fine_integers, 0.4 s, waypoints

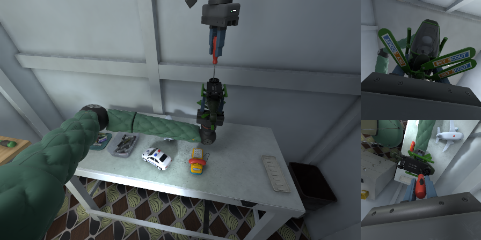R 668 -15 559, 1 -5 -100, 81 58 -2, 22. L 650 -30 396, 0 0 100, 0 100 0, 57. Base. Head 9 39. Camera 148 14 689, 76 13 -64, 16 -99 0
66797,-1544,55948,14220,27691,-645,2162,65046,-3035,39620,45,11,49,5680,0,0,0,1645,6808

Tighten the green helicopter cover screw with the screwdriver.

66836,-1564,56758,11342,28907,-984,0,65128,-2823,39845,-71,-20,93,4720,-3,-5,-2,1649,6802
